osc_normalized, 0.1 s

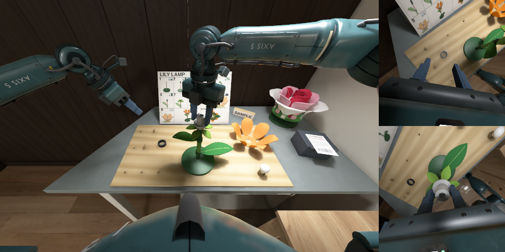R 437 -36 254, -1 0 -100, -58 -81 0, 40. L 513 206 246, 29 -37 -88, -77 -64 1, 55. Base. Head 0 42. Camera 113 0 513, 74 0 -67, 0 -100 0

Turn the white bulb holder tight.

[-0.002, -0.004, 0.001, 0.000, 0.001, 0.341, 0.27, 0.000, 0.000, 0.000, 0.000, 0.000, 0.000, 0.01, 0.000, 0.000, 0.000, 0.000, 0.000]
